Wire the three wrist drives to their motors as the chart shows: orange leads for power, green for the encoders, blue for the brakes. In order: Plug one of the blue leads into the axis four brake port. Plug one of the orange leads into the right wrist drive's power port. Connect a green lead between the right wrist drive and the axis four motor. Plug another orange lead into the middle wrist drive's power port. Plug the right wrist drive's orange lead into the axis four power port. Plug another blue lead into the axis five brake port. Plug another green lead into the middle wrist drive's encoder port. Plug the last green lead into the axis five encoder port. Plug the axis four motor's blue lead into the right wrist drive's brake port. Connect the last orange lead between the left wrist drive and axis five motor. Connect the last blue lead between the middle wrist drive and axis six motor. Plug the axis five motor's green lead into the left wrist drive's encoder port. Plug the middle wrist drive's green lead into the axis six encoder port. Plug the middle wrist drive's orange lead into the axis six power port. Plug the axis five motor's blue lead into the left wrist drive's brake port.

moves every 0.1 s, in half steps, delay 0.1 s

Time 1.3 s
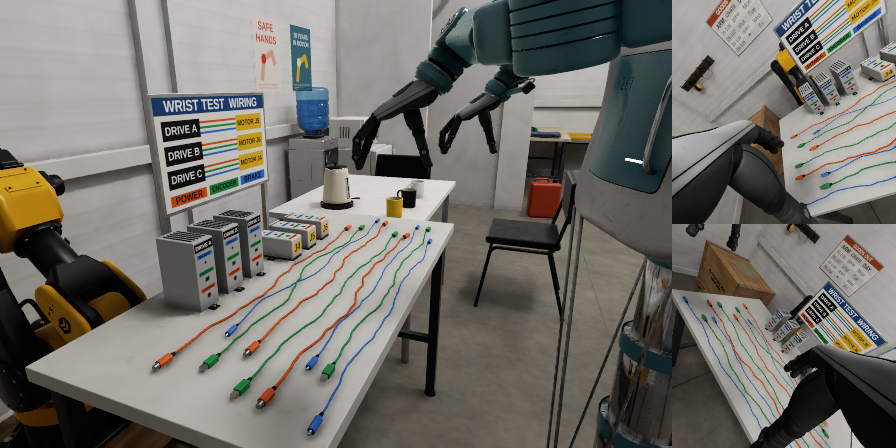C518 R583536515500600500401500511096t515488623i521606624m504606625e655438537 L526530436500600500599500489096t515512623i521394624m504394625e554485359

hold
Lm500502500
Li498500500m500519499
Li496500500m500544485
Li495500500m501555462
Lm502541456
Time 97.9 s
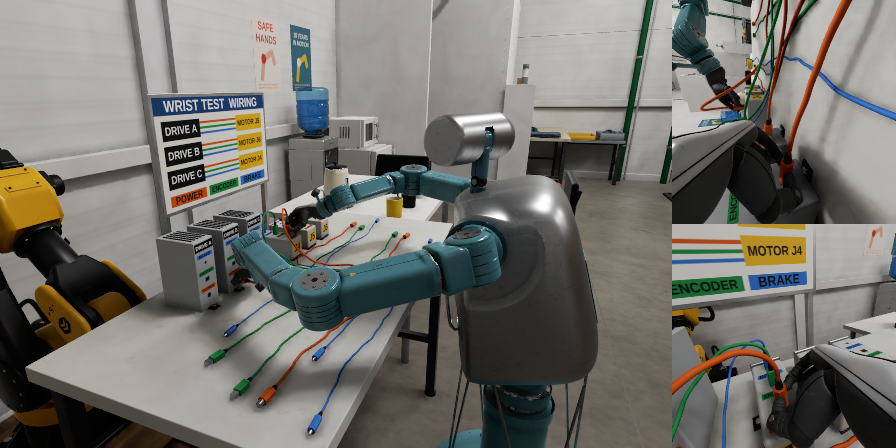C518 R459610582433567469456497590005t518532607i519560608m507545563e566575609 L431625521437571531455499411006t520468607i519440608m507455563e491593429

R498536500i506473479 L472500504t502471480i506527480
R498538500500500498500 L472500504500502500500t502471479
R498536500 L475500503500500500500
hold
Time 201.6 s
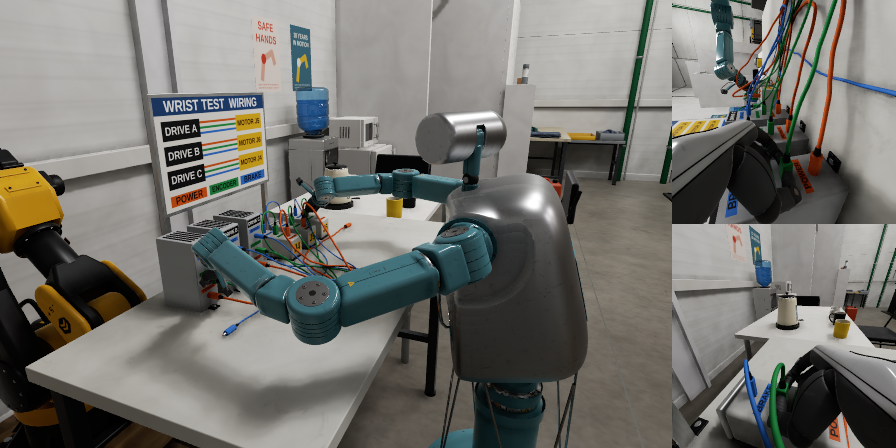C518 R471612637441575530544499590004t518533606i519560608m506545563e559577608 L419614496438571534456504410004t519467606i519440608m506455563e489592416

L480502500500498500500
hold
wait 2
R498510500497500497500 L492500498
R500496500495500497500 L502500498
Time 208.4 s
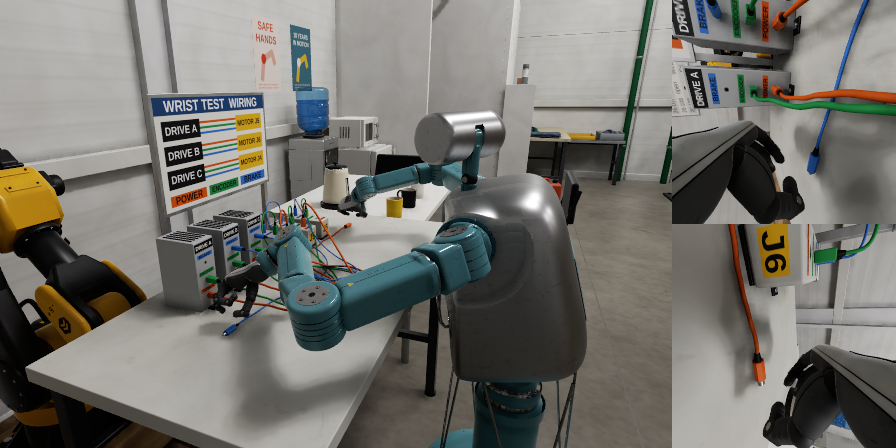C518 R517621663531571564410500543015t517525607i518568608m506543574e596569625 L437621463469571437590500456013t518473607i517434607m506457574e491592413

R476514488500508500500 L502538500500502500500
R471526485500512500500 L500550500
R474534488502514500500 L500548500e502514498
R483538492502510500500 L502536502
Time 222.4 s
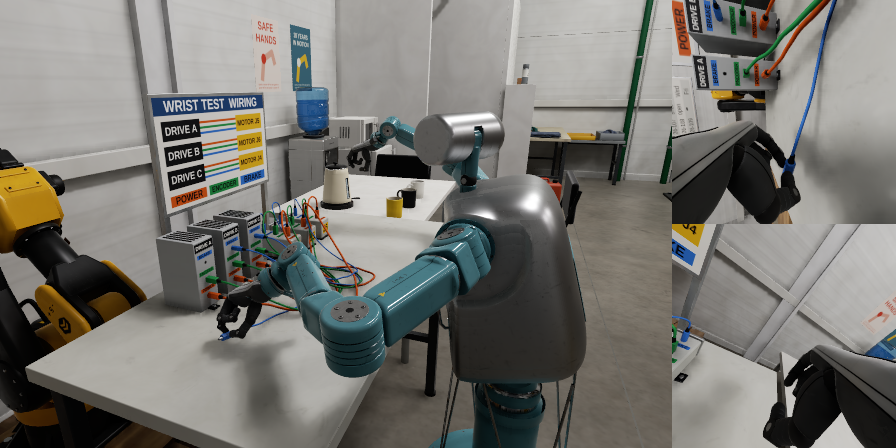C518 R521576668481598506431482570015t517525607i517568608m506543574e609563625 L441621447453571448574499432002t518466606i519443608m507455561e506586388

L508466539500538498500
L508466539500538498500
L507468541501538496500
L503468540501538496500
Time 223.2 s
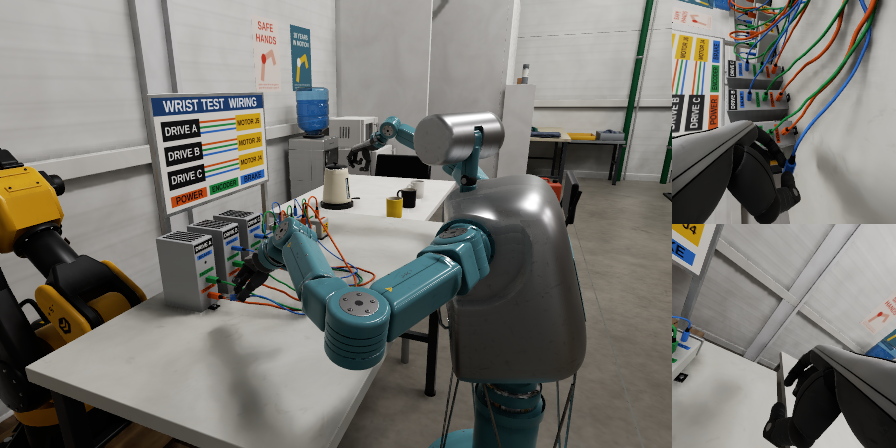C518 R521576668481598506431482570015t517525607i517568608m506543574e609563625 L442608465436574480527498404002t518466606i519443608m507455562e506582387

L478484542500538498500t502484491i503515490
L474488543500538498500t502486492i503513491
L472486543500538498500t502484491i503515490
L474486543500538498500t502483490i503516489
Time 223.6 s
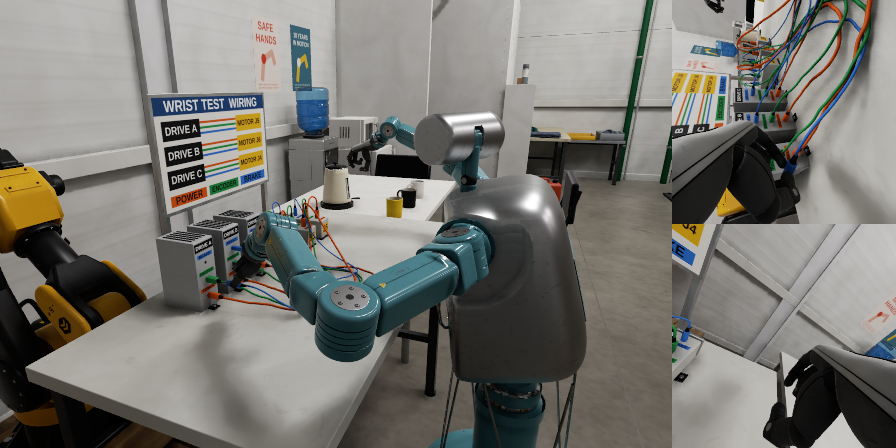C518 R521576668481598506431482570015t517525607i517568608m506543574e609563625 L437605475434575498500498400002t518466607i519443608m507455562e501582393

L474488543502536498500t502482489i504517488
L472488545502536498500t502481489i503518488
L469488546500538498500
L470490544500534498500
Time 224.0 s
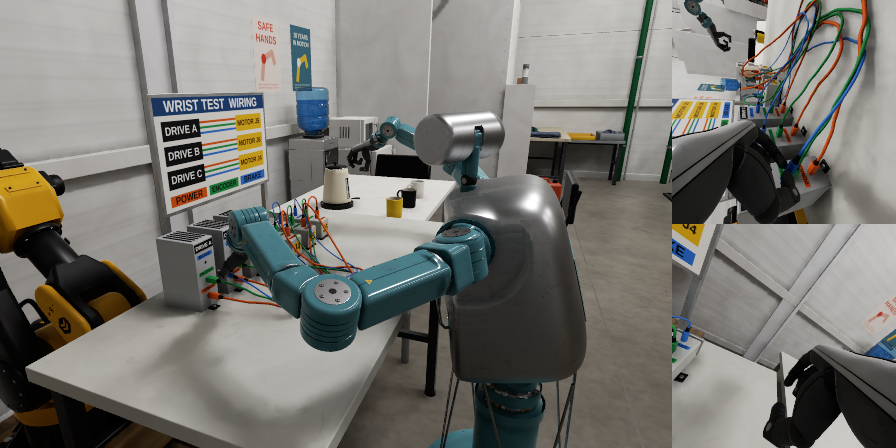C518 R521576668481598506431482570015t517525607i517568608m506543574e609563625 L432602485437576517474499404002t518466607i519443608m507455562e494583403

L472494541500522500500
L481500531500512500500
hold
Lt502484490i503514491
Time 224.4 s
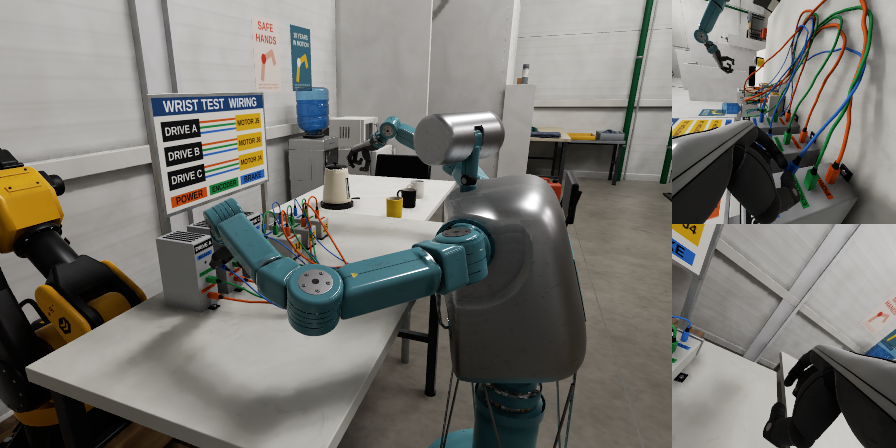C518 R521576668481598506431482570015t517525607i517568608m506543574e609563625 L427601493442577526459500409002t518466607i519444608m507455562e490584412

Lt501488493i502510494m500500499
Lt501490494i502508495
hold
Lt501494498i501506498m500500501
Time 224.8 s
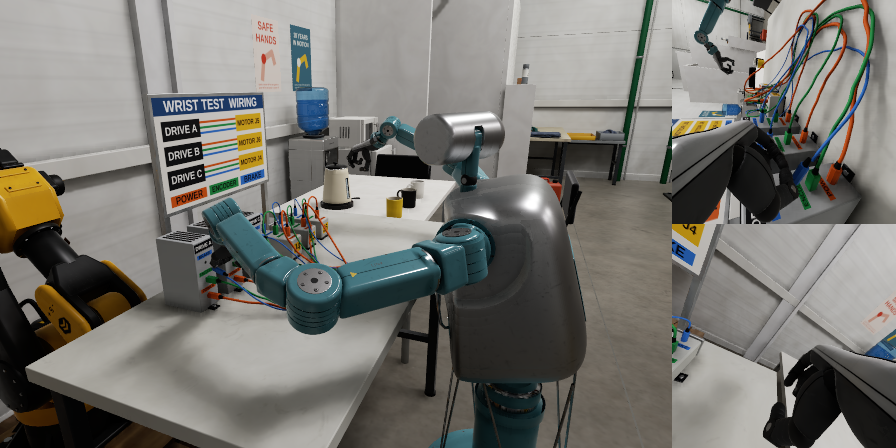C518 R521576668481598506431482570015t517525607i517568608m506543574e609563625 L427601493441577526459500409000t518460604i520449605m507455562e490584411

Lt501492497i501507497m500500501
Lt499500503i498500503m500502513
Lt499498502
Lt500499501i499499501
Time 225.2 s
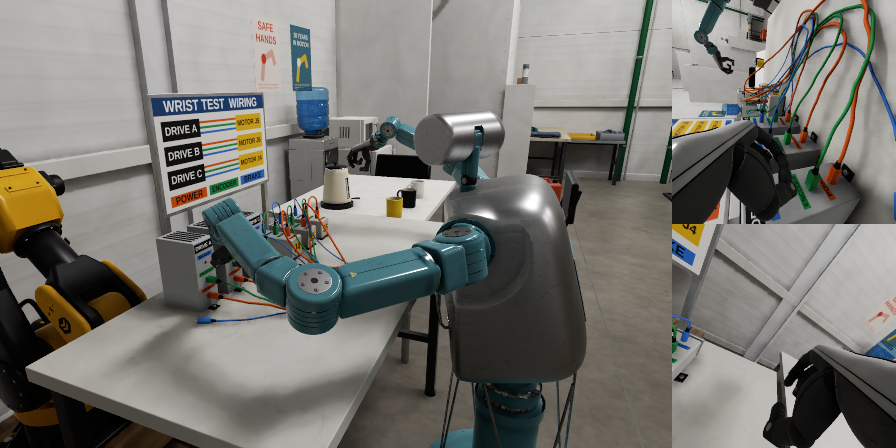C518 R521576668481598506431482570015t517525607i517568608m506543574e609563625 L427601493441577526460500409000t517460606i519449607m507457569e490584411

Lt501492496i501507496m500499501
L498500498t501495497i501506497m500500498
L494500488500494502500t501500498i501501498
L490502473502486502500t500507500i499491500m499500500
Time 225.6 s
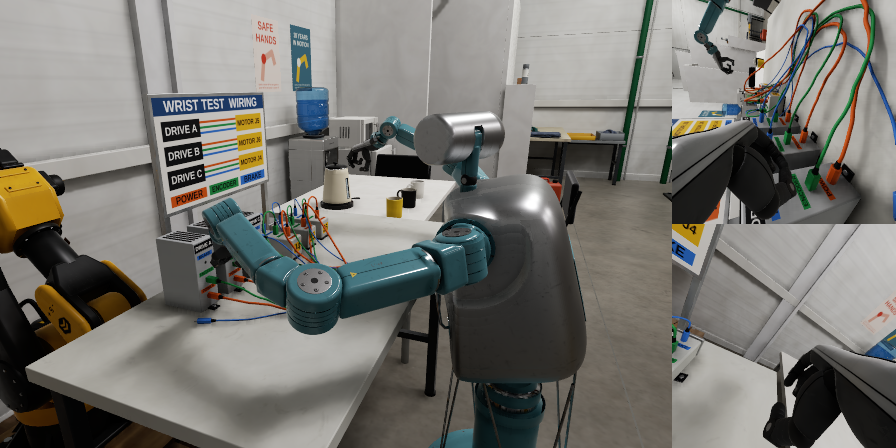C518 R521576668481598506431482570015t517525607i517568608m506543574e609563625 L427601493441577526460500408000t517459606i519449608m507457573e490584411

L484504460501478504500t500512500i498485500m499499502e516494465
L481504449501472506500t500512502i498486501
L478510450501470506500
L479520454501468506500t500503500
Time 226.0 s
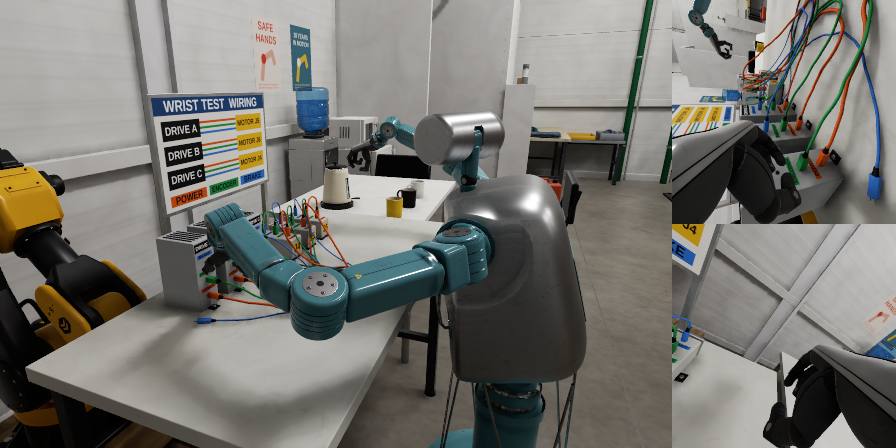C518 R521576668481598506431482570015t517525607i517568608m506543574e609563625 L423602483435574516476499403011t517471607i518435608m506456574e494583403

L479534467501468506500
L481546477503470507500
L485560486503478505500
L491568494502486502500
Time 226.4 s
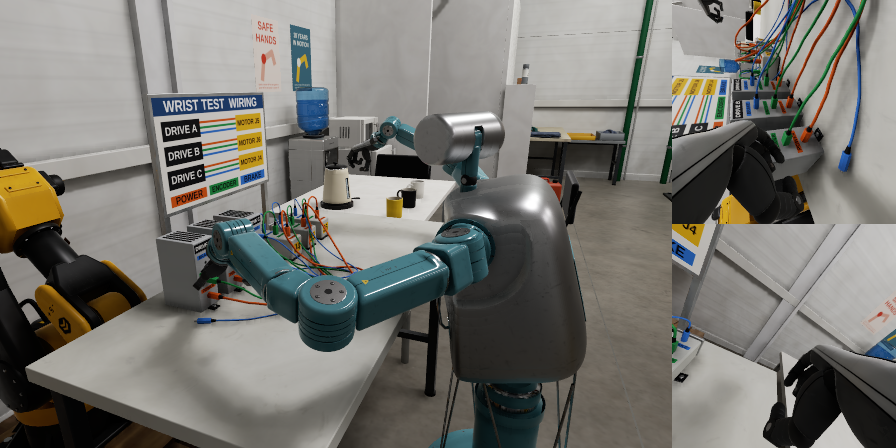C518 R521576668481598506431482570015t517525607i517568608m506543574e609563625 L419610476430571501498500400013t517473607i517433608m506456574e497586399

L496560499
L502544502
L502524502
hold
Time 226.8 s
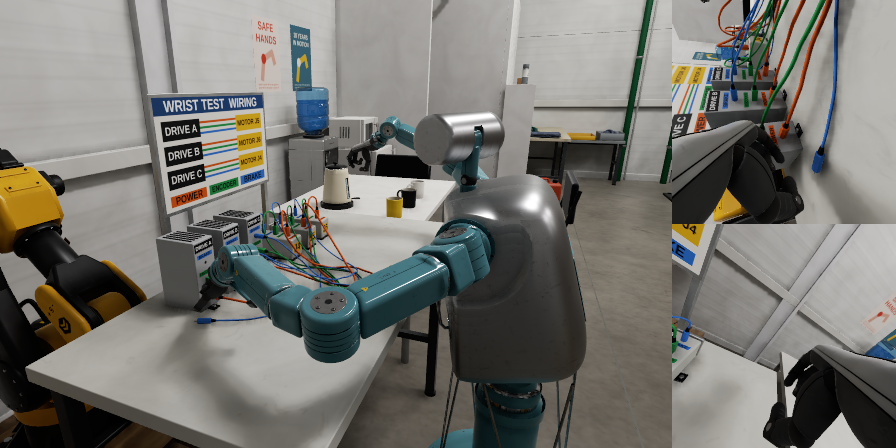C518 R521576668481598506431482570015t517525607i517568608m506543574e609563625 L418620476429571499502500400013t517473607i517433608m506456574e497589399

hold
hold
hold
L500520500
L500540500
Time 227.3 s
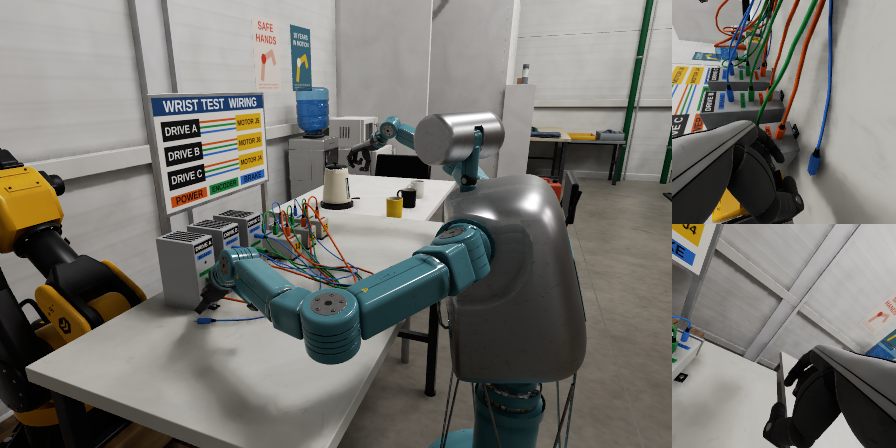C518 R521576668481598506431482570015t517525607i517568608m506543574e609563625 L418622476429571499502500400013t517473607i517433608m506456574e497590399

L500552500e502510500
L500546500
L500534500
L500522500
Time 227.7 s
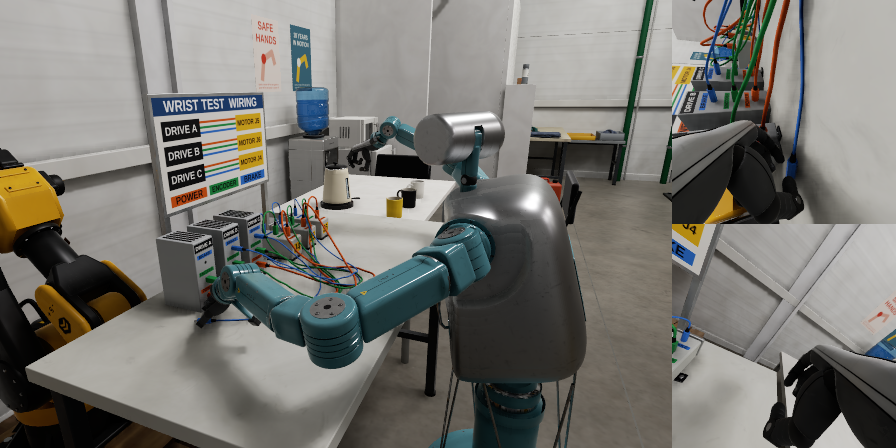C518 R521576668481598506431482570015t517525607i517568608m506543574e609563625 L418631476429571499502500400013t517473607i517433608m506456574e498592399

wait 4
Li500501500
Lt501500500
hold
hold
Lt500495500i500505500
hold
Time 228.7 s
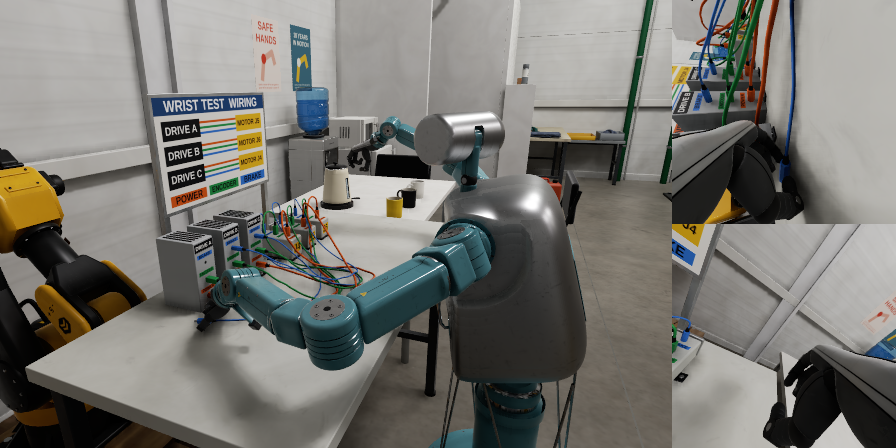C518 R521576668481598506431482570015t517525607i517568608m506543574e609563625 L418632476429571499502500400012t517472606i517434608m506456574e498592400

Li501505500
Li501505500
Li501505500
Lt500499500i500505500
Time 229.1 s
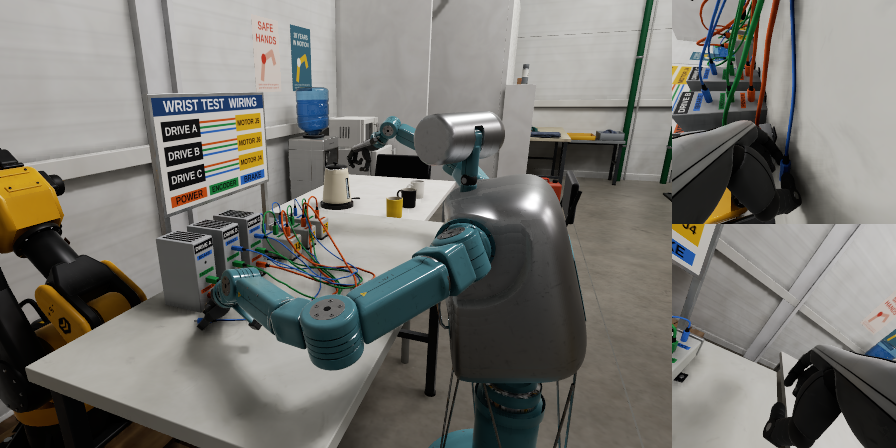C518 R521576668481598506431482570015t517525607i517568608m506543574e609563625 L418632476429571499502500400005t517467606i518440608m506456574e498592400

Lt500497500i500505500
Lt501498499i501503498
Lt502491495i502509494m500500498
Lt502485491i503515490m500500497
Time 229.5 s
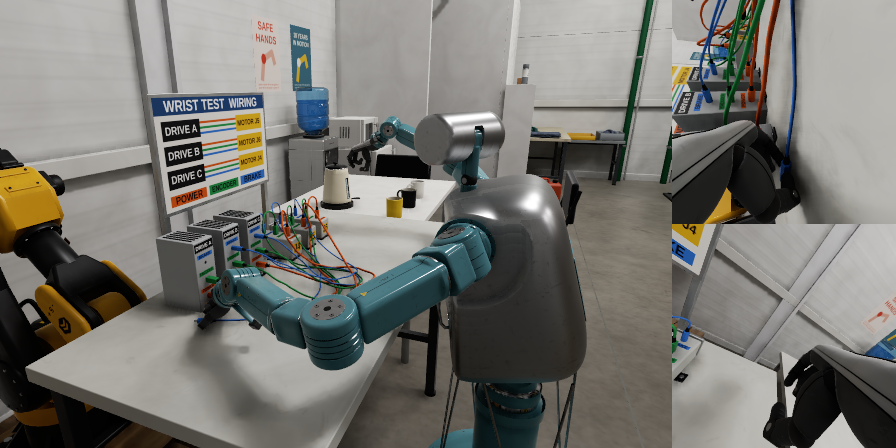C518 R521576668481598506431482570015t517525607i517568608m506543574e609563625 L418632476429571499502500400003t518466606i519442608m506456574e498592400

L502498498t502484491i503516490
L503488497t502482490i503517489m500500497
L507468495498502500500m500500497
L512444492500506500500t501486493i502514492m500500497
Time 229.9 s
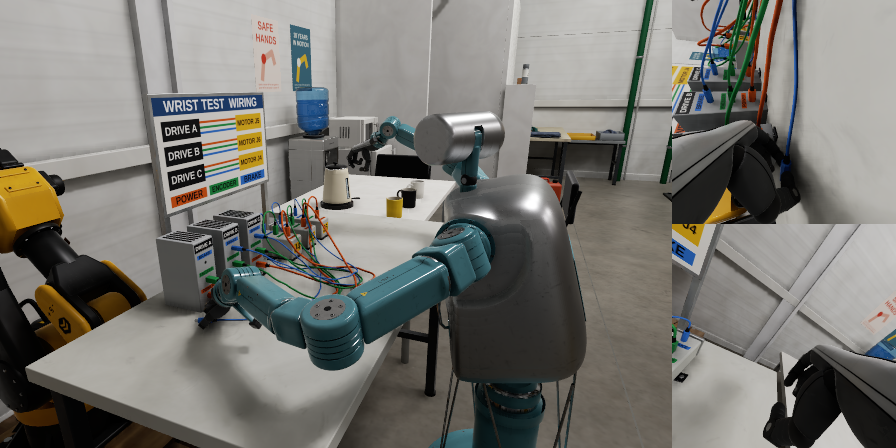C518 R521576668481598506431482570015t517525607i517568608m506543574e609563625 L419629476430571499501500400002t518466606i519442608m506456570e498591399

L514430491498514498500t501490495i502511495m500500497
L518426492499522496500t501492496i501509496m501500497
L520424500499528496500i500509494m501500497
L525426510499530496500t501489494i500511493m500500497
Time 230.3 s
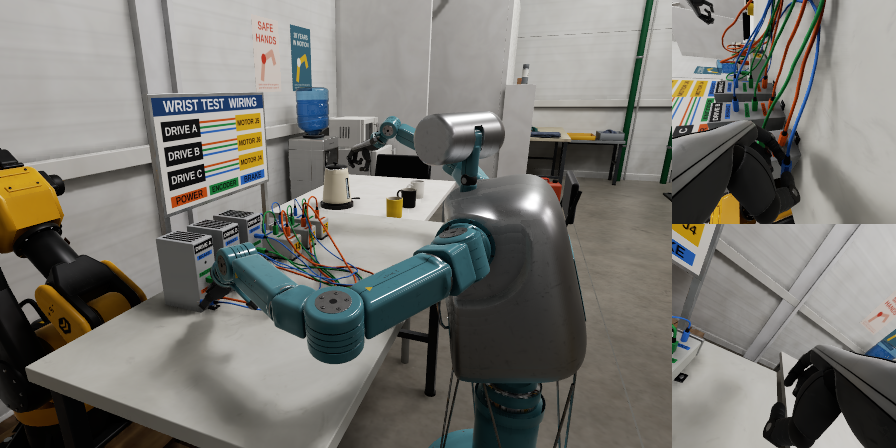C518 R521576668481598506431482570015t517525607i517568608m506543574e609563625 L422614475431572508487499401002t518466606i520442608m507456566e499586396

L525436526499530494500t501487493i501513492m500500497
L523448544499530494500t501485492i502514491m500499498
L517462559499526494500t501487492
L508474565499522496500t502492496i496509494m500499499
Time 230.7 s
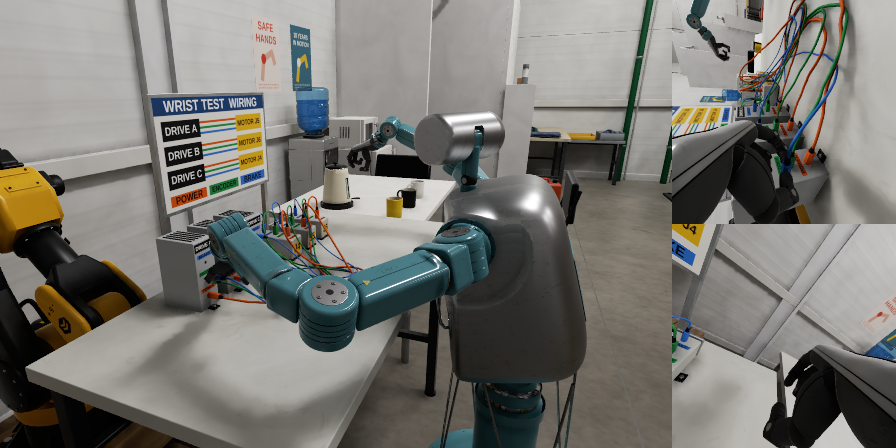C518 R521576668481598506431482570015t517525607i517568608m506543574e609563625 L428603484438575522467500406001t516465605i522443609m507455563e494584402

L499484557499516496500t504493497i498508495e472488551
L495492542
L495496523500502500500
L498500510
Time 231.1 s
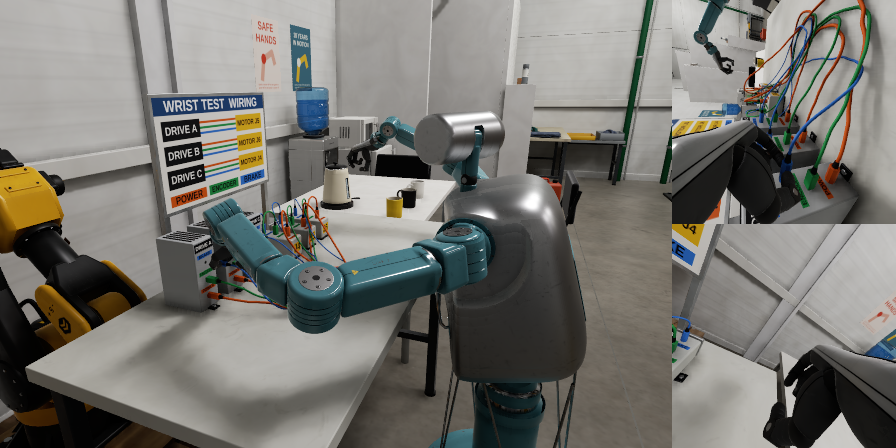C518 R521576668481598506431482570015t517525607i517568608m506543574e609563625 L427601493441576526460500408003t519466607i519442608m507455562e490582410

hold
hold
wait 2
L491506502498504498500
L482510506497508495500
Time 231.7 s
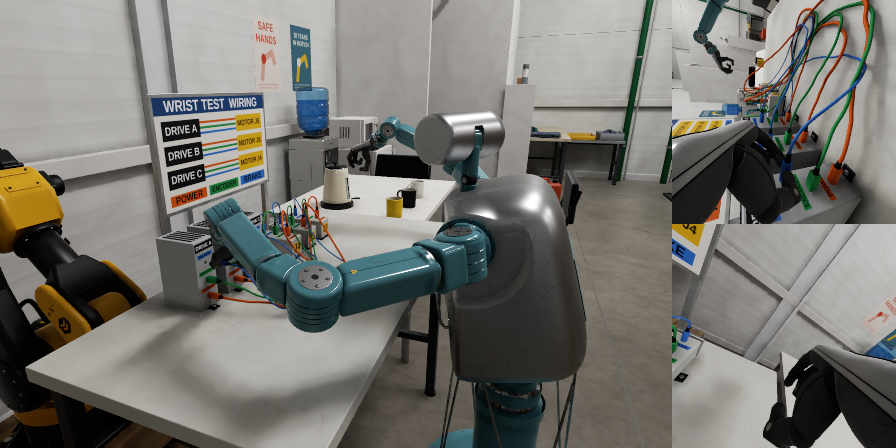C518 R521576668481598506431482570015t517525607i517568608m506543574e609563625 L427601493441576526460500409003t519466607i519442608m507455562e490582411

L477508509
L477502509498504498500
L484500507
L488500506
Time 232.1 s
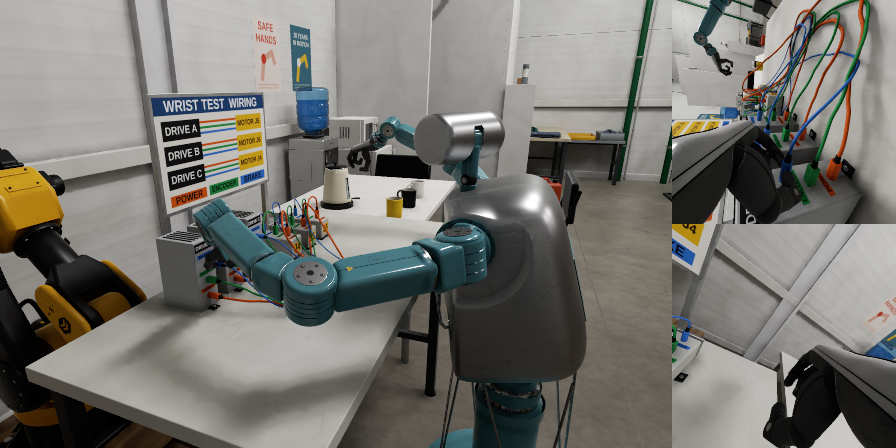C518 R521576668481598506431482570015t517525607i517568608m506543574e609563625 L423602495444578527456500410003t519466607i519442608m507455562e487582418

L490500506
L491500504t499492495
L493500503t499491495
Lt499489494i502511494
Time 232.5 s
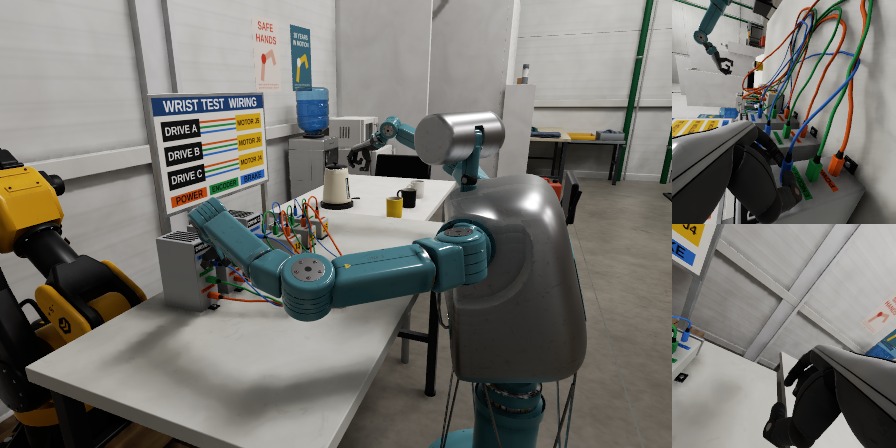C518 R521576668481598506431482570015t517525607i517568608m506543574e609563625 L421603496444578527456500410003t520467606i519442608m507455562e487582419

Lt499487493i502512493
Lt499485492i502514492
Lt499484491i502515490
Lt500482490i503517489
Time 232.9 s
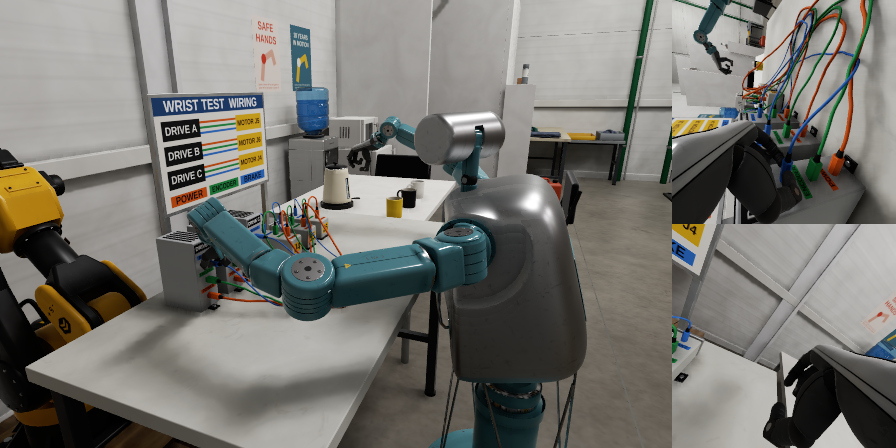C518 R521576668481598506431482570015t517525607i517568608m506543574e609563625 L421602496444578527456499410003t520466606i519442608m507455562e487582419

L497500503
hold
Lt500482489
hold
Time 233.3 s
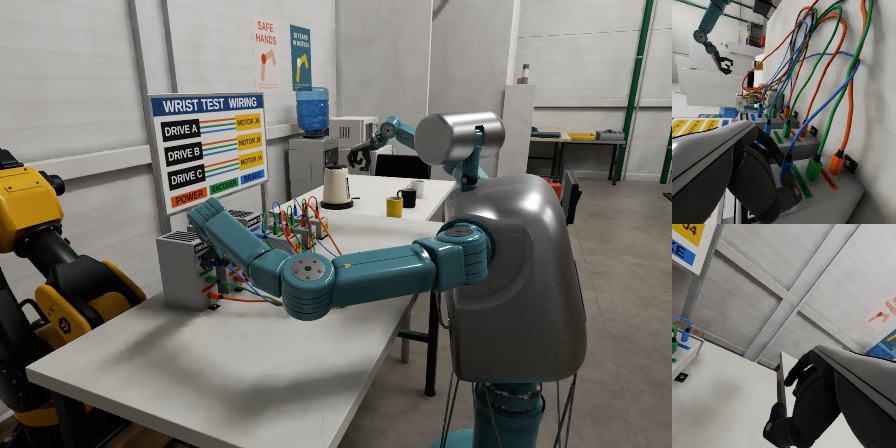C518 R521576668481598506431482570015t517525607i517568608m506543574e609563625 L421602496444578527456499410003t520466606i519442608m507455562e487582419

L493500503t501475483i505523483
L485500503t501473480i505525480
L479500503500500500500t502471479i506526479
L475500503500500500500
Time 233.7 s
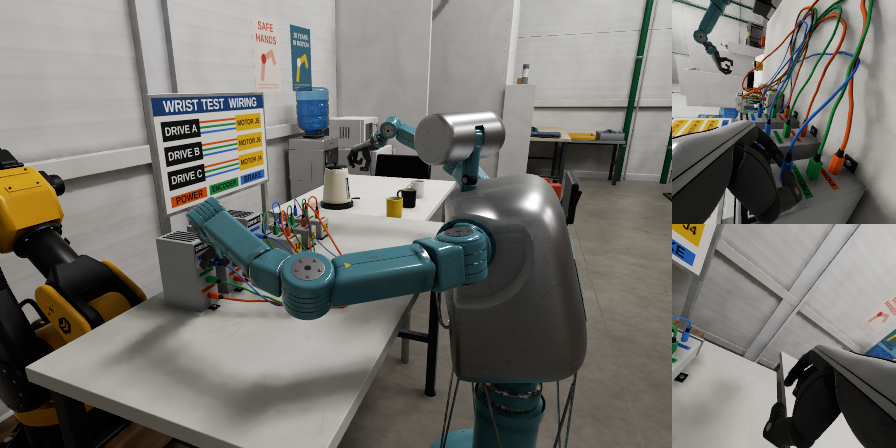C518 R521576668481598506431482570015t517525607i517568608m506543574e609563625 L420602496444578527455499411003t520466606i519442608m507455562e486581421

L477502501
hold
hold
hold
hold
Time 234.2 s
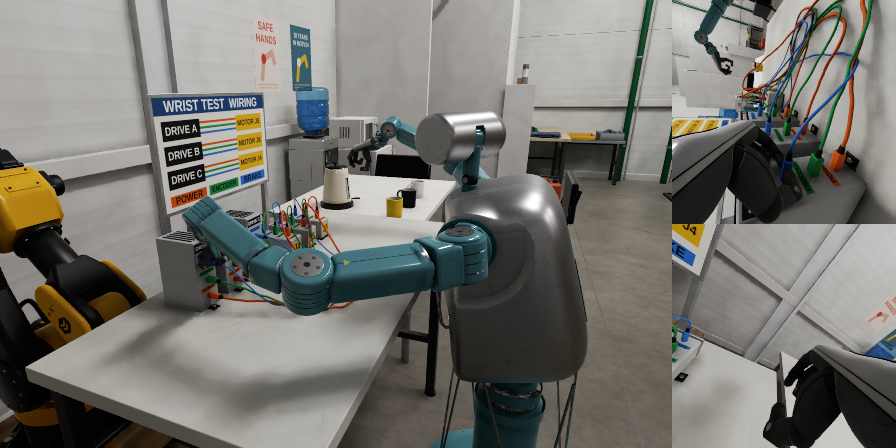C518 R521576668481598506431482570015t517525607i517568608m506543574e609563625 L419602496445579528454499411002t521466607i519442608m507455562e486581423

hold
L492500500
L502500498
hold
L502500500
hold
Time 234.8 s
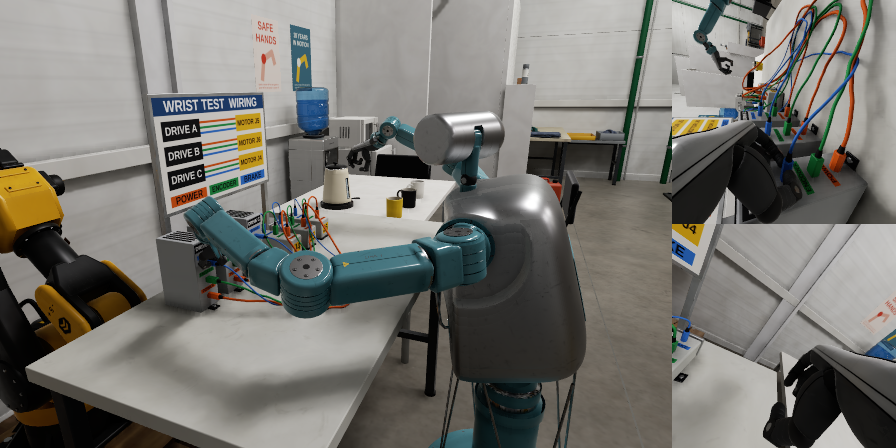C518 R521576668481598506431482570015t517525607i517568608m506543574e609563625 L419602496444578528455499411002t521466607i518442608m507455562e486581421

hold
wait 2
L500500500500502500500t501477485i505521485
L498500502t500491496i502508496
Lt500501500i500499500
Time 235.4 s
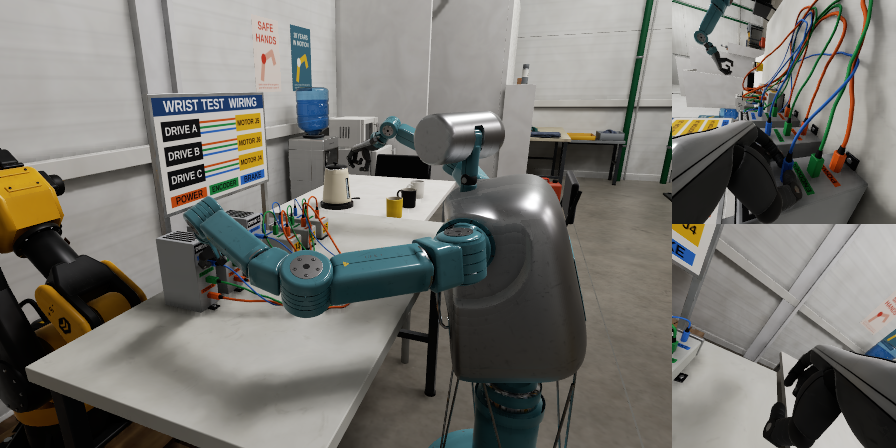C518 R521576668481598506431482570015t517525607i517568608m506543574e609563625 L420602496445578528454499411002t521466607i518442608m507455562e486581422

Lt500502500
L498496502t500502500i499498500
L500488500t500502500i500497500
L510474494t499506501i499494500m500501502
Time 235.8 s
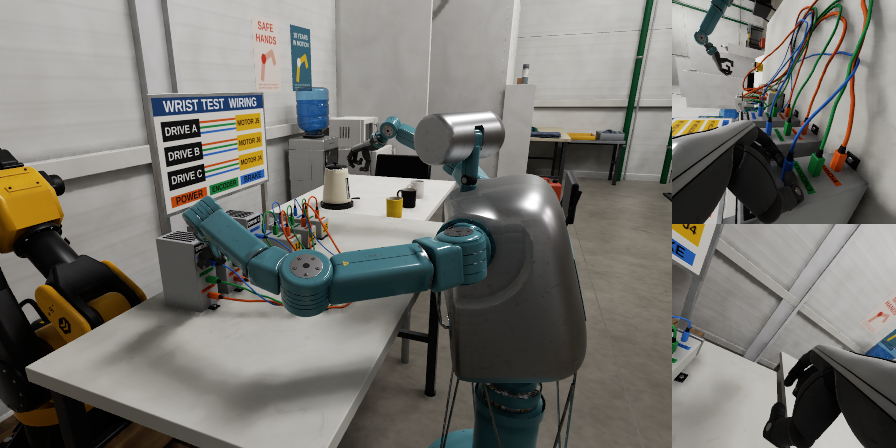C518 R521576668481598506431482570015t517525607i517568608m506543574e609563625 L419601496445578528454499411006t521468608i518440609m507455562e486581422

L522462484t498508500i499491499m500501506
L530448468500496500500t497506500
L528442449500492500500t497502498m500500506e518476447
L515450440500482500500m500500506e523476442
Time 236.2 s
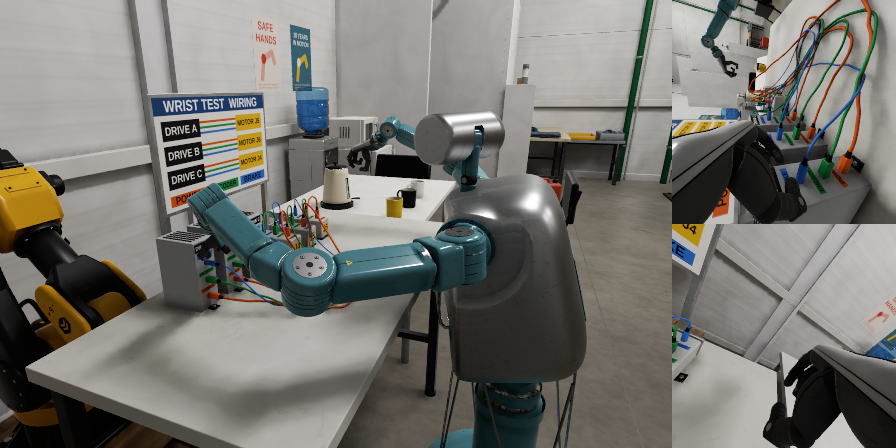C518 R521576668481598506431482570015t517525607i517568608m506543574e609563625 L424591490443578526457499410017t518475607i517432608m507456569e488577415

L503466439500472502500
L495478441500466502500m500500503
L491484439500464502500
L489486438500464502500m500500501
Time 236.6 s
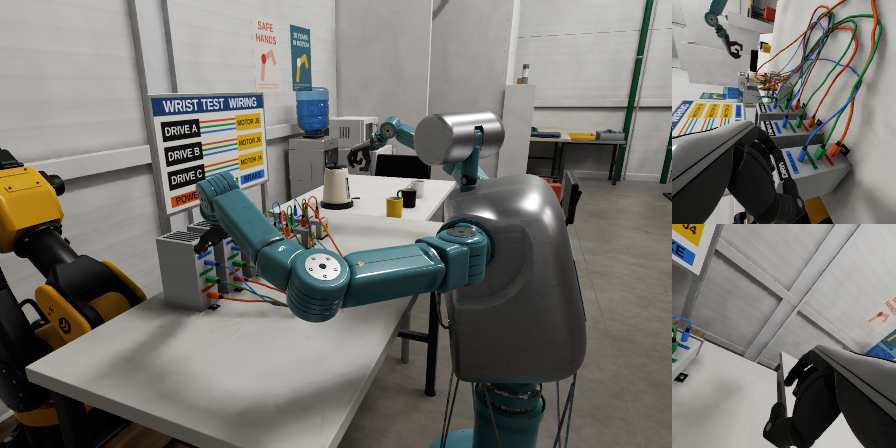C518 R521576668481598506431482570015t517525607i517568608m506543574e609563625 L424586477438577513479499402016t517475606i517431608m507456573e493575404

L489488438500466502500
L489490438499466504500
L487492438497464503500
L487492438498464502500
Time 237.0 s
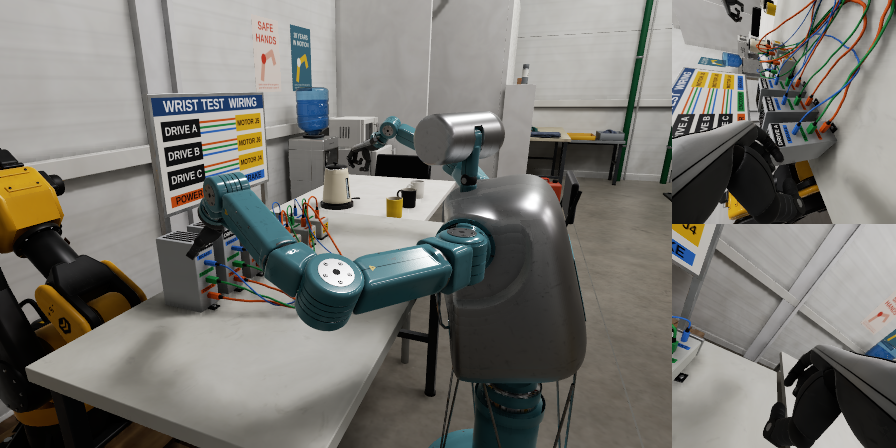C518 R521576668481598506431482570015t517525607i517568608m506543574e609563625 L421583463435576496504497400016t517475606i517431608m507456574e498574397

L489494440500466502500
L491494447500472502500
L494496456500480502500
L495498474500488502500
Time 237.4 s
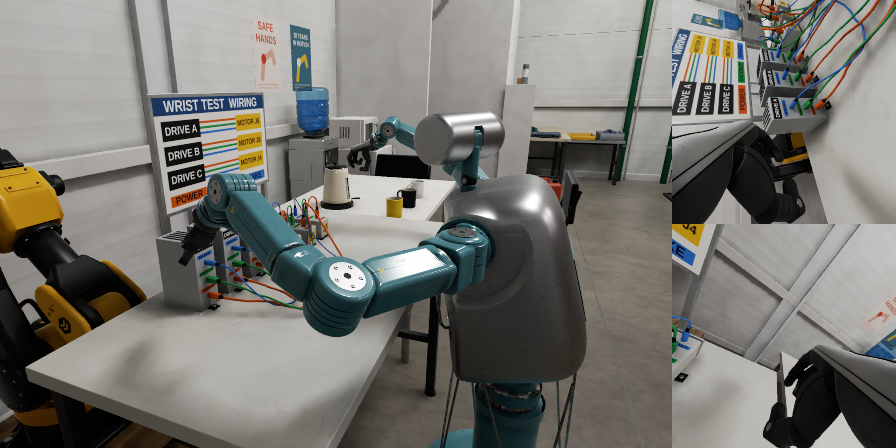C518 R521576668481598506431482570015t517525607i517568608m506543574e609563625 L419582452436575482524498403016t517475606i517431608m507456574e501574393

hold
hold
hold
hold
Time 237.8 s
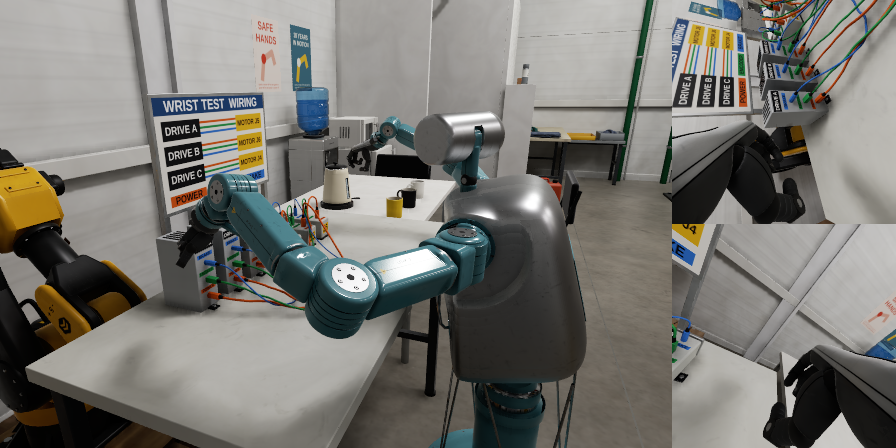C518 R521576668481598506431482570015t517525607i517568608m506543574e609563625 L419582450436575481526498404016t517475606i517431608m507456574e501574392

hold
hold
hold
hold
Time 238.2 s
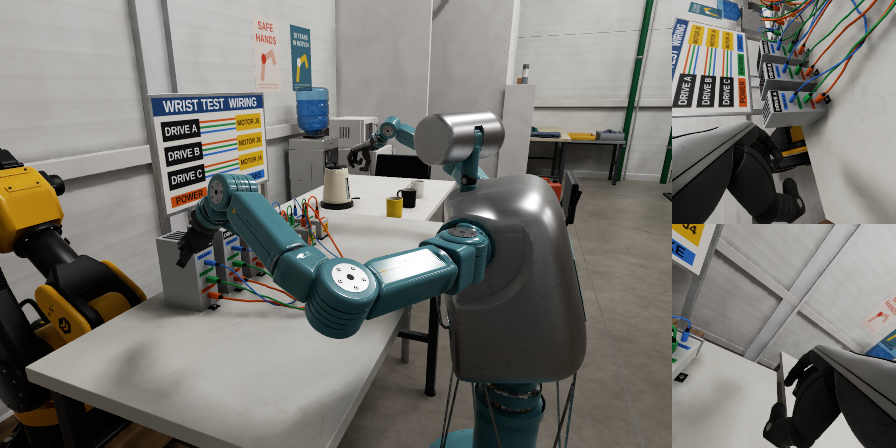C518 R521576668481598506431482570015t517525607i517568608m506543574e609563625 L419582450436575481526497404016t517475606i517431608m507456574e501574392

hold
hold
hold
hold
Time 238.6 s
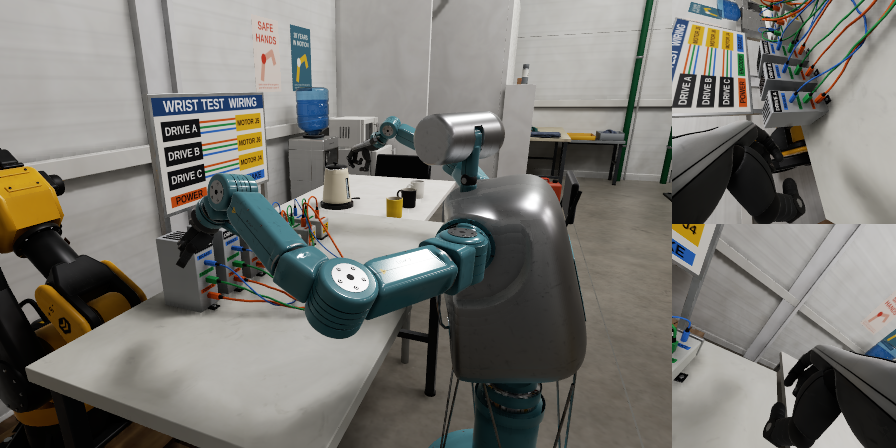C518 R521576668481598506431482570015t517525607i517568608m506543574e609563625 L419582450436575481526497404016t517475606i517431608m507456574e501574393

done
